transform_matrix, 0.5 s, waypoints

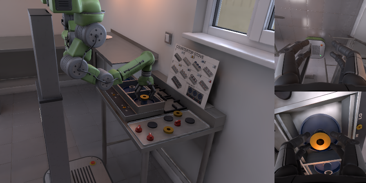R 428 -129 95, 0 0 -100, -98 19 0, 53, tips 18 -35 146, 18 35 146, -18 35 146, -18 -35 146. L 90 454 121, 0 0 -100, 100 6 0, 60, tips 18 38 147, 18 -38 146, -18 -38 146, -18 38 146. Base. Camera -189 -1215 728, 41 80 -43, 90 -44 5
right matrix: -0.188 -0.982 0.000 0.428 -0.982 0.188 0.001 -0.129 -0.001 0.000 -1.000 0.095; gripper: 0.053; thumb: 0.018 -0.035 0.146; index: 0.018 0.035 0.146; middle: -0.018 0.035 0.146; ring: -0.018 -0.035 0.146
left matrix: -0.058 0.998 0.000 0.090 0.998 0.058 -0.001 0.454 -0.001 0.000 -1.000 0.121; gripper: 0.060; thumb: 0.018 0.038 0.147; index: 0.018 -0.038 0.146; middle: -0.018 -0.038 0.146; ring: -0.018 0.038 0.146
base: 0.000 0.000 0.000

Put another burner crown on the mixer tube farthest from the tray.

right matrix: -0.188 -0.982 0.000 0.432 -0.982 0.188 0.002 -0.140 -0.002 0.001 -1.000 0.118; gripper: 0.057; thumb: 0.018 -0.037 0.146; index: 0.018 0.037 0.146; middle: -0.018 0.037 0.146; ring: -0.018 -0.036 0.146
left matrix: -0.058 0.998 0.000 0.090 0.998 0.058 -0.002 0.454 -0.002 0.000 -1.000 0.121; index: 0.018 -0.039 0.147; middle: -0.018 -0.039 0.147; ring: -0.018 0.039 0.147
